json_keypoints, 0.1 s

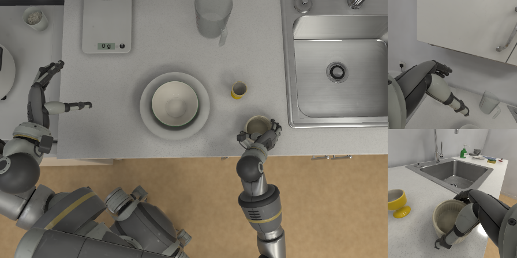R 748 -13 947, 27 51 -82, 89 -45 1, 81, tips 12 -16 100, 17 92 102, 3 95 101, -10 97 98, -24 94 81. L 446 337 1330, 84 -6 -54, -19 -97 -18, 81, tips 13 10 103, 18 -89 104, 3 -89 105, -11 -90 102, -24 -88 86. Camera 482 36 1946, 11 10 -99, 69 -72 1
{"right": {"points": [715.9, -74.4, 1044.9, 703.6, 9.5, 946.3, 793.3, -36.0, 947.6], "thumb": [12.5, -15.6, 99.9], "index": [17.3, 91.6, 101.8], "middle": [3.3, 95.1, 101.4], "ring": [-10.3, 96.7, 98.1], "little": [-23.7, 93.8, 81.1]}, "left": {"points": [345.0, 344.5, 1395.2, 436.1, 288.3, 1321.2, 455.1, 385.5, 1339.3], "thumb": [12.6, 10.3, 103.3], "index": [17.7, -89.0, 104.3], "middle": [3.4, -89.5, 105.3], "ring": [-10.6, -90.1, 102.1], "little": [-23.6, -87.9, 85.8]}}

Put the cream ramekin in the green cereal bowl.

{"right": {"points": [715.7, -73.3, 1043.8, 703.6, 10.6, 945.1, 793.1, -34.9, 946.5], "thumb": [12.5, -7.6, 101.9], "index": [17.3, 90.6, 101.8], "middle": [3.3, 94.1, 101.4], "ring": [-10.4, 96.5, 98.1], "little": [-23.8, 93.8, 81.1]}, "left": {"points": [345.0, 344.5, 1395.1, 436.2, 288.3, 1321.1, 455.2, 385.4, 1339.3]}}
